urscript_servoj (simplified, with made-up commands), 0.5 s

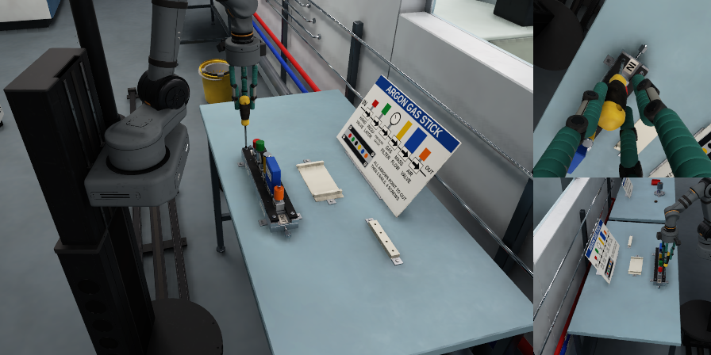R joints -72 28 7 121 -16 61 26, 304 344 216, 0 1 -100, -4 100 1, 37. Torso joints 788. Base. Camera 384 -911 846, -1 81 -59, 100 1 0
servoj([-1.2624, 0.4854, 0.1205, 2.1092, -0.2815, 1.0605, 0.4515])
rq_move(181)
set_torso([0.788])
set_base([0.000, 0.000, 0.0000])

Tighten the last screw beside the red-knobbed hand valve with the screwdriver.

servoj([-1.2297, 0.4402, 0.1135, 2.1178, -0.2795, 1.0568, 0.2831])
rq_move(198)
